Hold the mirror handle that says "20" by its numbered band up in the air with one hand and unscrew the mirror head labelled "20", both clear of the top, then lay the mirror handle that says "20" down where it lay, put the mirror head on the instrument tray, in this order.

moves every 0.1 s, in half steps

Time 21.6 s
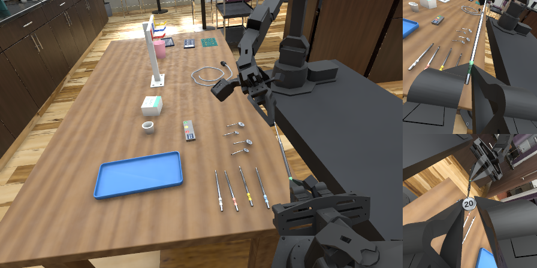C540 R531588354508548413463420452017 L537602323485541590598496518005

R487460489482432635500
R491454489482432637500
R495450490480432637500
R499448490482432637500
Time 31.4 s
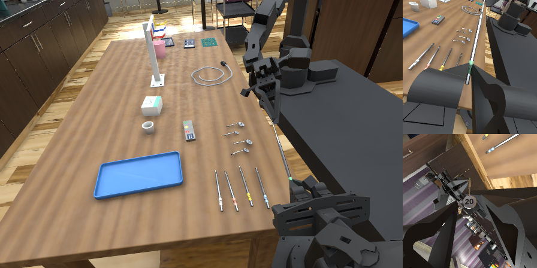C540 R535585354508548412536581547037 L537602323485541590598496518005

R498470498495514482500
R494468494498536442500
R493472489503556402500
R493480489506566380500
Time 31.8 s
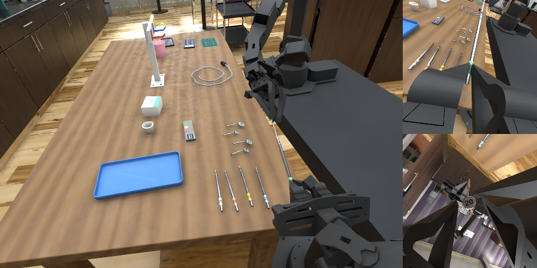C540 R535585354507548412564565541037 L537602323485541590598496518005

R491484489507566376500
R491488491509566374500
R489488491507566374500
R486484493507568372500
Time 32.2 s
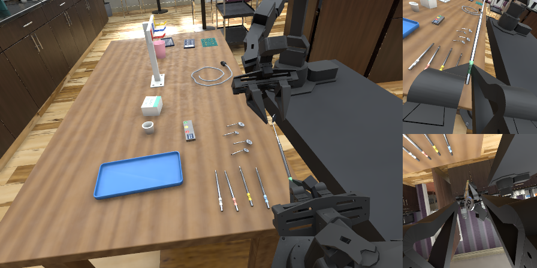C540 R534585354508548413600498508037 L537602323485541590598496518005

R486484493507570374500
R488482493507570372500
R490486493507570372500
R492490497507570372500
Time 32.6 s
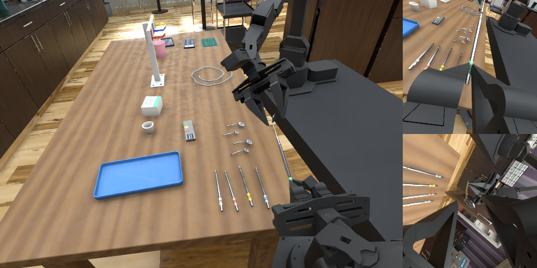C540 R533586354508548413558426465037 L537602323485541590598496518005

R494494500509570370500
R498496502509570370500
R500498502509570370500
R500498502509570372500
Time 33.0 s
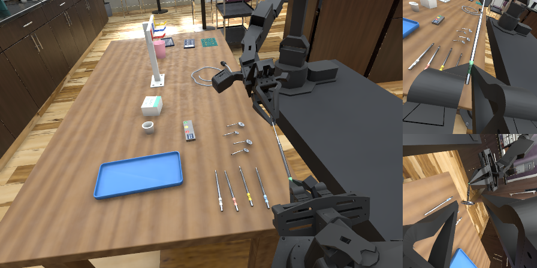C540 R533586354508547412475416452037 L537602323485541590598496518005

R500496500508560392496
R498494500505542426500
R498494498501522462500
hold
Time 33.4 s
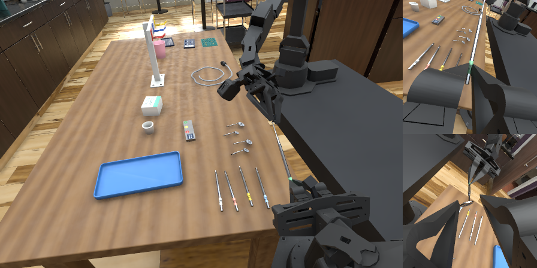C540 R533586354507547412434436460033 L537602323485541590598496518005

hold
R500494500
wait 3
R504490498498500500497
R508488499498498502467
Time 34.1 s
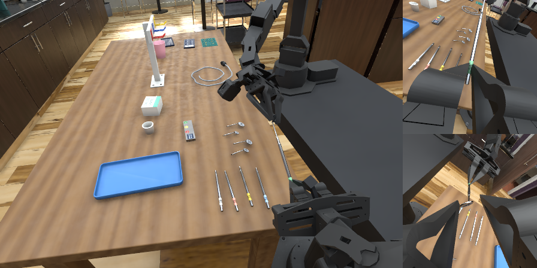C540 R533586354507547412433437461031 L537602323485541590598496518005

hold
hold
hold
R506486498495494508500
R506488500493476544500
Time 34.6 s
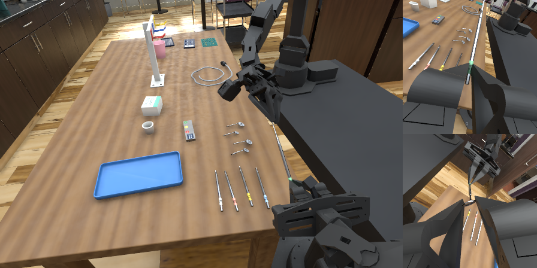C540 R533586354507547412433437460018 L537602323485541590598496518005

R504490502490454586500
R500494504488438615500
R498496504487434627500
R496498504487432629500
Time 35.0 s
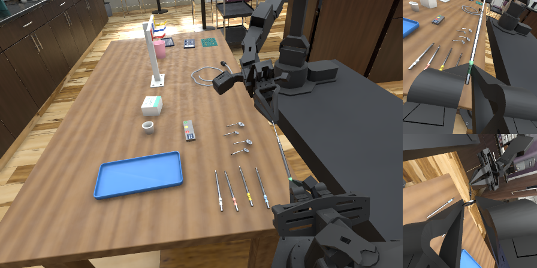C540 R533586354508547412491413452018 L537602323485541590598496518005

R494500504487432629500
R492496501487432629500
R490492499487432631500
R490486501487432633500
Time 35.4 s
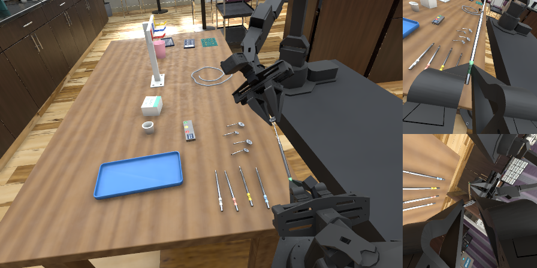C540 R533587354508547412570435472018 L537602323485541590598496518005

R490480501486432635500
R488470501484432635500
R488460501482432637500
R486456501482432637500
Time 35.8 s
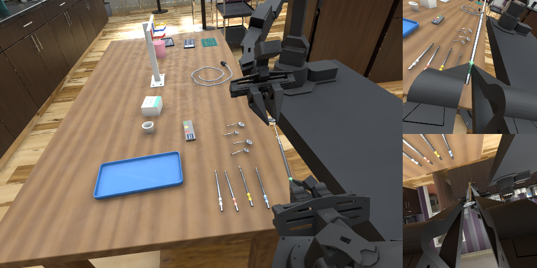C540 R533587355508548413599504512018 L537602323485541590598496518005

R486454501480432639500
R486454501480432637500
R486452503481436631500
R486454503483456593500
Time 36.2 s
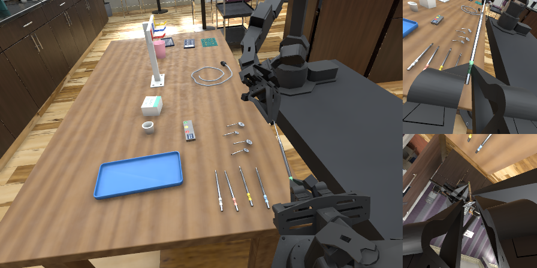C540 R533587355509548413564564542018 L537602323485541590598496518005

hold
hold
hold
R486456501491502507519
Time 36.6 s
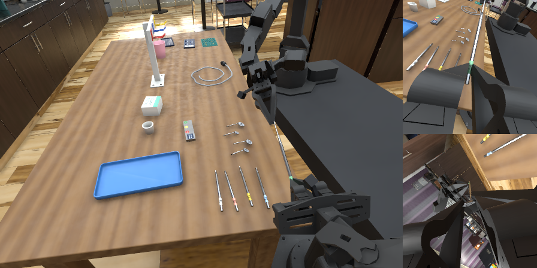C540 R533587355509548413536580548018 L537602323485541590598496518005

hold
hold
hold
R496466494493512481500
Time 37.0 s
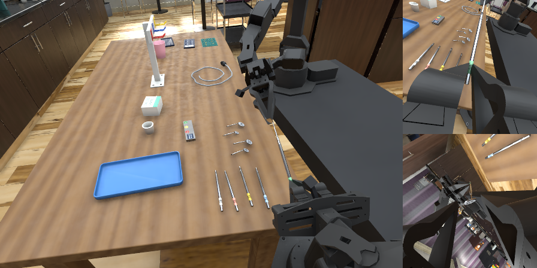C540 R532586356508548413536580547037 L537602323485541590598496518005

R501474490498536440500
R501480488503556400500
R497486488507566378500
R493490489507568372500
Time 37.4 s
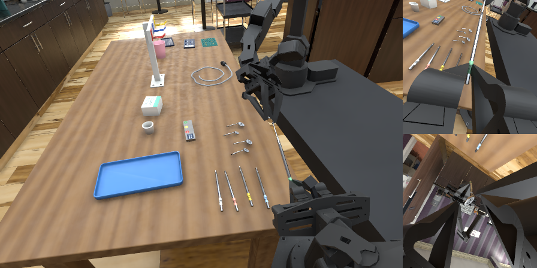C540 R532586355507548412579551534037 L537602323485541590598496518005

R487490489507568372500
R487486491507568372500
R485482491507570374500
R487482491507570374500
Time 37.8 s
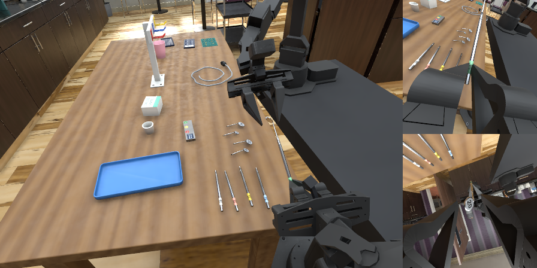C540 R531587354508548413599487502037 L537602323485541590598496518005

R486482493507570372500
R488486495507570372500
R492490499507570372500
R496492500509570372500
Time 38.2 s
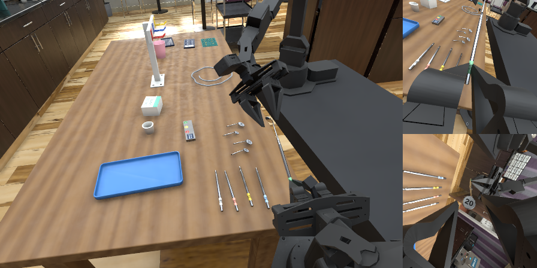C540 R530586354507548412547421461037 L537602323485541590598496518005

R498496502509570370500
R500498502509570370500
R500498502509568372500
R502494502509568372500
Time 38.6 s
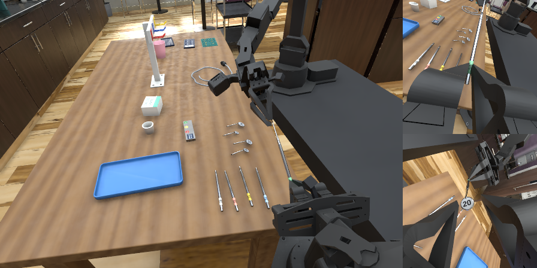C540 R530587354507548412474416452037 L537602323485541590598496518005

R504490500507568374500
R506486500507568374500
R506480500507568374500
R508476499505568374500
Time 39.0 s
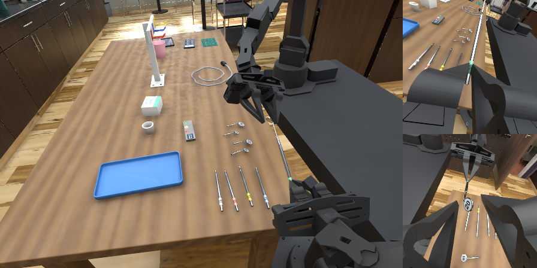C540 R531587354508548412410465473037 L537602323485541590598496518005

R508474499505568376500
R508472499505568376500
R506472500507568376500
R504472498507568376500
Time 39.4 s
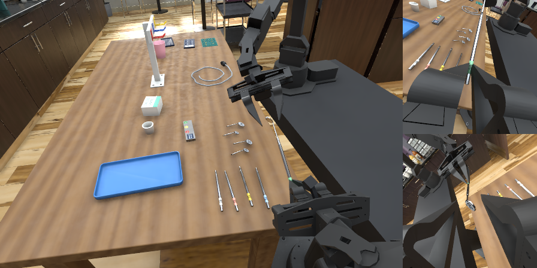C540 R532587354507547412414547518037 L537602323485541590598496518005

R504470498507568376500
R502466494505568378500
R501460492503566378500
R499460492501556398496
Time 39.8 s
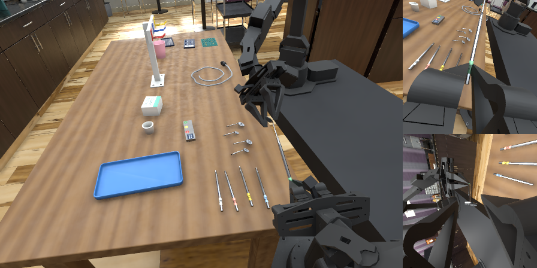C540 R532587354507548413481587546037 L537602323485541590598496518005

R497460492499538432500
R497462492496520468500
hold
R498464494
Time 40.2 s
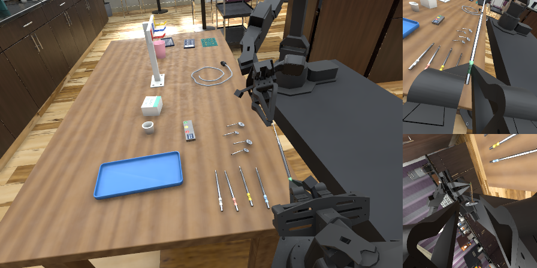C540 R532586354507548413518586549033 L537602323485541590598496518005

hold
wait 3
R498472498494502502497
R500480500494502500467
hold
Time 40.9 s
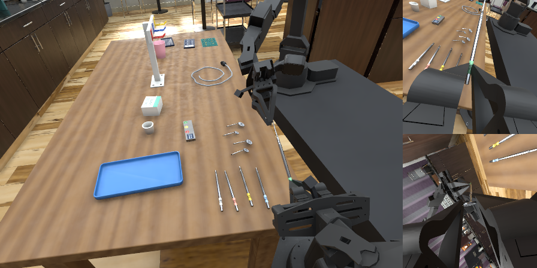C540 R532586354507548413518585549020 L537602323485541590598496518005

R500482502
hold
R500480500495498508500
R500476498493478544500
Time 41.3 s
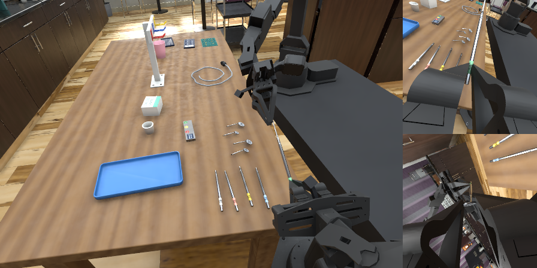C540 R532586354507547412519586548018 L537602323485541590598496518005

R500472496488454587500
R500466494485436621500
R500462494482430635500
R500462494482430637500
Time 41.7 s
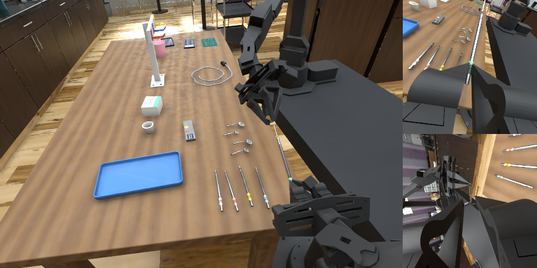C540 R532586354508548413456580540018 L537602323485541590598496518005

R500462494482432637500
R500466496482432635500
R500468498485432633500
R502472500485432631500
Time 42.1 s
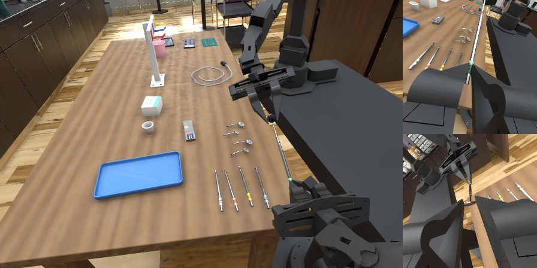C540 R532586354508548412406533510018 L537602323485541590598496518005

R504474502485432631500
R502476502483432633500
R502476502483432633500
R502476502483434631500
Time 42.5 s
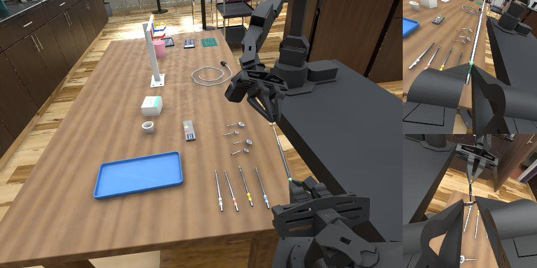C540 R533586354508548413420451466018 L536602323485541590598496518005

R500476502483434631500
R500476502485434631500
R498476502485434631500
R496476502485434631500
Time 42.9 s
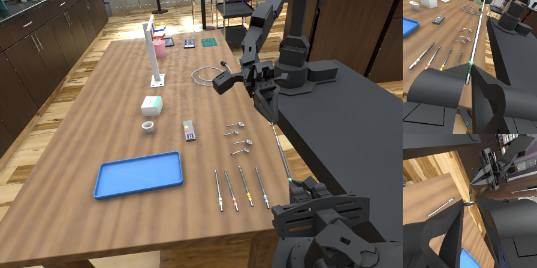C540 R533587354508548412492413452018 L536602323485541590598496519005

R494478502485432633500
R494480502485432631500
R494484502485432631500
R496480504485430631500
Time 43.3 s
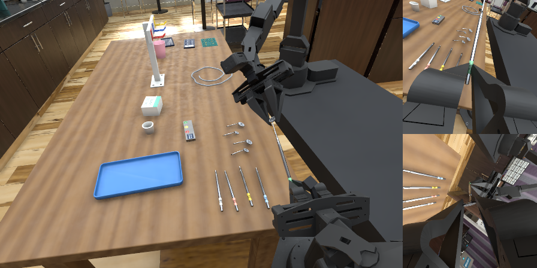C540 R533587354507548412571436471018 L537602323485541590598496518005

R498476506485430633500
R498474506485430633500
R495474508485430633500
R495472508485430633500
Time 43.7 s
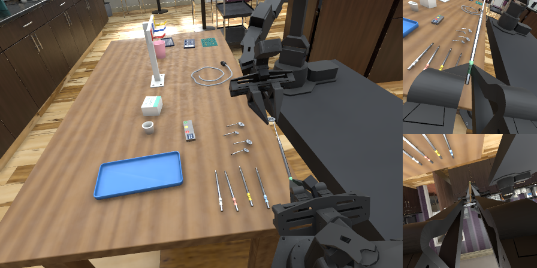C540 R533587355508548413599505512018 L537602323485541590598496518005

R494470506485432633500
R494466506482432635500
R492466505483436627500
R492466505486454591500
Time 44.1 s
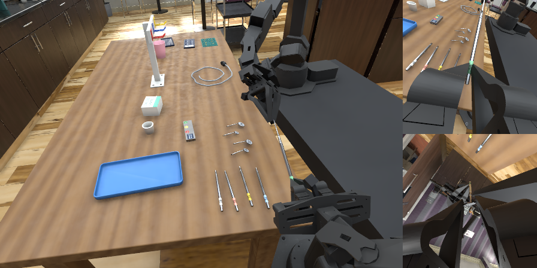C540 R533587355508548413556570544018 L537602324486541590598496517005

R492466505491478549500
R492466505493494520500
R490468503
R490468503
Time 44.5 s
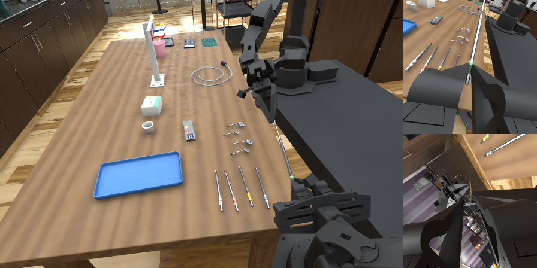C540 R533586355509548413537580548018 L538602324486541590598496517005

R490468503494502506519
hold
hold
hold
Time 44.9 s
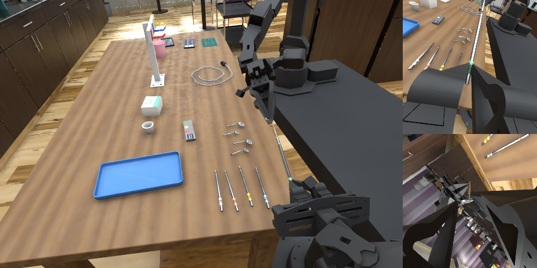C540 R532586356508548413537580547037 L537602323485541590598496518005

R498472500494504498500
R500478496499524460500
R503484492502546416500
R499486488506564384500
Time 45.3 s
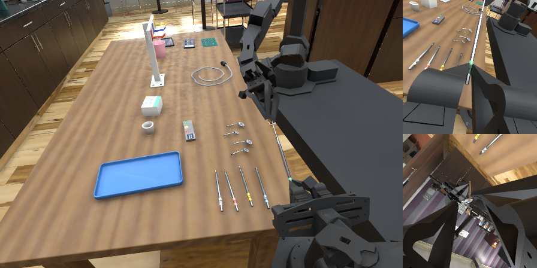C540 R532586356508548413557570543037 L537602323485541590598496518005

R493488487507568376500
R489488489509568374500
R485486489509568374500
R485486491509570374500
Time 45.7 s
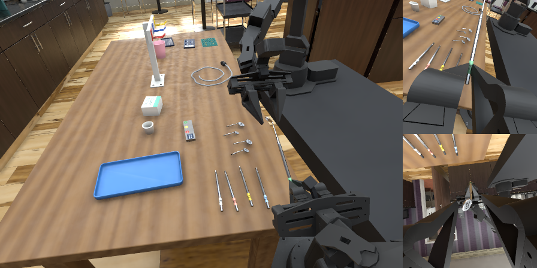C540 R532586355508548413600496507037 L537602323485541590598496518005

R485486491507570374500
R487484491507570374500
R488484493505570372500
R490486495507572370500
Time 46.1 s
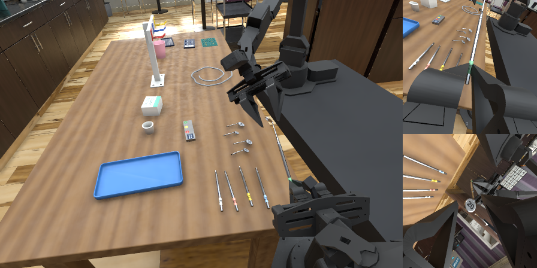C540 R531587354508548413565431468037 L537602323485541590598496518005

R494490500507570370500
R496494500509570370500
R498496502509570372500
R500498502509570372500
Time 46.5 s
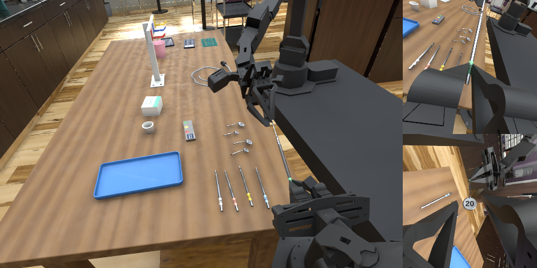C540 R530587354508548412494412452037 L537602323485541590598496518005

R502496502509570372500
R502492500509570372500
R504486498507570374500
R506480498507568376500
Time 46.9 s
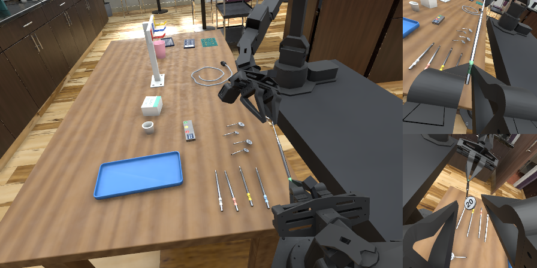C540 R530588355507548412415458470037 L537602323485541590598496518005

R508474501505568376500
R508472501505568374500
R506470500505568376500
R506472498505568376500
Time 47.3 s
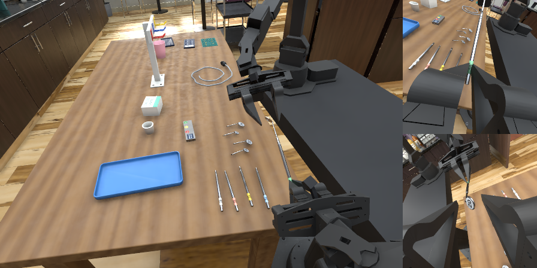C540 R531587355507547412405530508037 L537602323485541590598496518005

R506474498507568376500
R504472498507568376500
R502470496507568376500
R500466494505568378500
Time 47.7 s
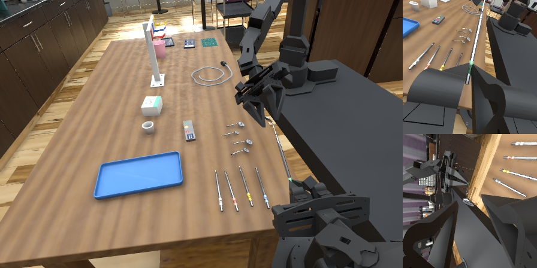C540 R532588355508548413461582542037 L537602323485541590598496518005

R499460492502564384496
R497458492500548416500
R497458492496530450500
hold
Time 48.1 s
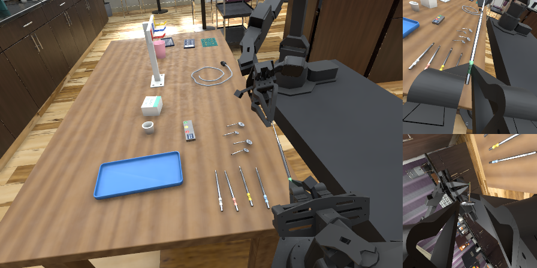C540 R532587354508548413517586549033 L537602323485541590598496518005

hold
R498470498494502500497
R500476502494502498467
R500478502494502498500
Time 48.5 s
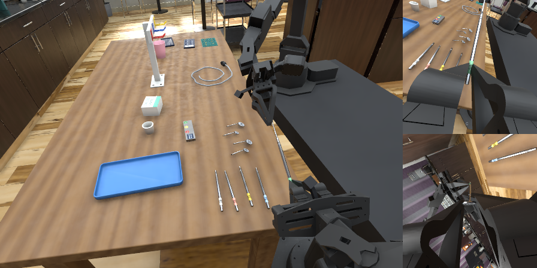C540 R532587354508548413519585548018 L537602323485541590598496518005

hold
hold
R498478502493498508500
R496474498491478545500
R494470496488456587500
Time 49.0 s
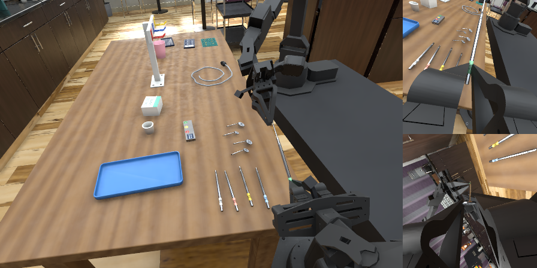C540 R532587354508547412513587548018 L537602323485541590598496518005

R494468494486438619500
R497464492483432633500
R499462492482430637500
R499460492482430637500
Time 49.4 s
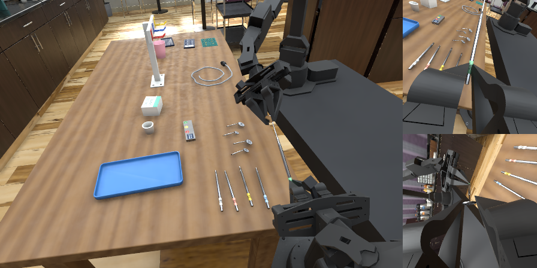C540 R532587354508548413438571533018 L537602323485541590598496518005

R499460492482432637500
R498462494482432637500
R500464496482432635500
R502468498483432633500
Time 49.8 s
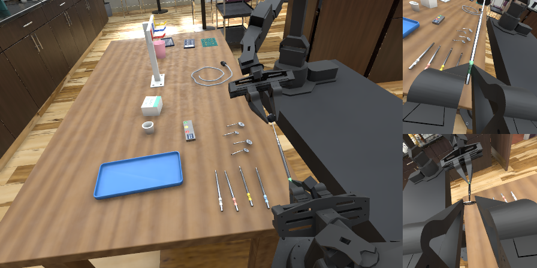C540 R532586354508548413400505494018 L536602323485541590598496519005

R504470498485432631500
R504472500485432631500
R504474500485432631500
R504474500483432633500
